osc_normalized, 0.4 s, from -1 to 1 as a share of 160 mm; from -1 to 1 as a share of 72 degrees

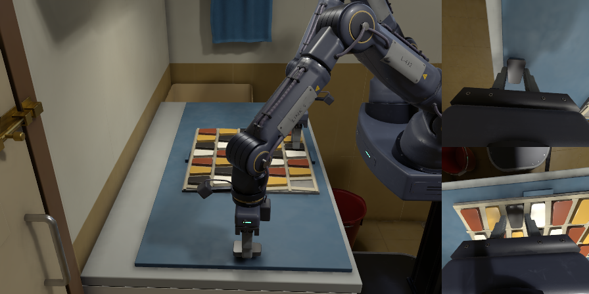R 372 -46 47, 1 0 -100, 0 100 0, 40. L 522 425 43, 0 0 -100, -3 -100 0, 35. Base. Camera 533 1101 650, 5 -88 -48, -100 -5 -2

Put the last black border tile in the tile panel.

[0.046, -0.302, 0.239, 0.000, 0.000, 0.000, 0.27, -0.164, -0.303, 0.136, -0.001, -0.001, -0.433, 0.54, 0.000, 0.000, 0.000]
